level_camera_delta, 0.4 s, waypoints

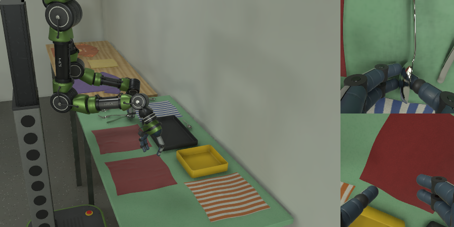R -56 861 1427, 0 100 0, -82 0 57, 53, tips 0 -35 145, 12 35 146, -12 35 146. L -220 991 2046, 1 100 0, -44 0 90, 1, tips 0 15 144, 12 -2 145, -12 -4 145. Base. Camera 1014, 1 43 90, 100 -3 0

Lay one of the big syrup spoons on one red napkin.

R500500500500500500499t500500500i500499500m500499500 L500480500500500500499t500495498i500505498m500502499 B500500500
